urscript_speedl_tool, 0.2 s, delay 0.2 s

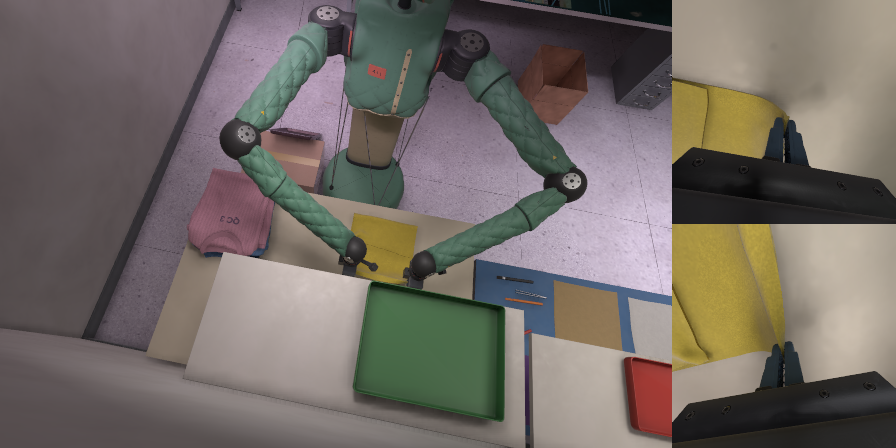R 100 1359 360, -1 100 -7, -19 -7 -98, 4. L 335 1358 312, -2 100 -7, -19 -7 -98, 4. Camera 1434, 3 93 38, 100 -4 0

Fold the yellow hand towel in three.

speedl(in_tool([0.001, -0.110, -0.076, -0.19, 0.01, 0.00]), a=5) # right
rq_move(255) # right
speedl(in_tool([0.004, -0.108, -0.076, -0.20, 0.00, 0.00]), a=5) # left
rq_move(255) # left
